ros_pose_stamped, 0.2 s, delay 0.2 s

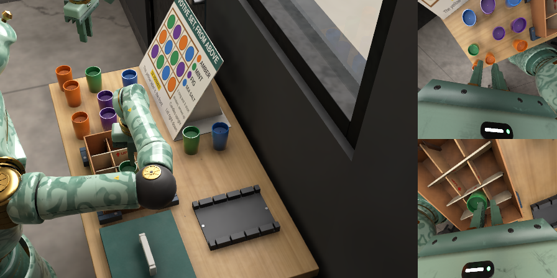R 474 -94 102, 0 0 -100, 92 -40 0, 14. L 488 284 260, 0 0 -100, -75 -67 0, 20. Base. Camera 132 -1102 1258, 34 61 -71, 88 -47 2
right_pose: {position: {x: 0.4741, y: -0.0939, z: 0.1024}, orientation: {x: 0.837, y: 0.547, z: 0.000, w: 0.001}}
right_gripper: {position: 0.0142}
left_pose: {position: {x: 0.4880, y: 0.2840, z: 0.2602}, orientation: {x: 0.913, y: -0.409, z: -0.001, w: 0.001}}
left_gripper: {position: 0.0201}
base: {forward: 0.0000, left: 0.0000, turn_left: 0.000}

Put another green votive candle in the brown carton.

right_pose: {position: {x: 0.5513, y: -0.0629, z: 0.1292}, orientation: {x: 0.837, y: 0.548, z: -0.002, w: 0.000}}
right_gripper: {position: 0.0202}
left_pose: {position: {x: 0.4880, y: 0.2841, z: 0.2601}, orientation: {x: 0.913, y: -0.409, z: -0.001, w: 0.001}}
base: {forward: -0.0001, left: 0.0000, turn_left: 0.000}
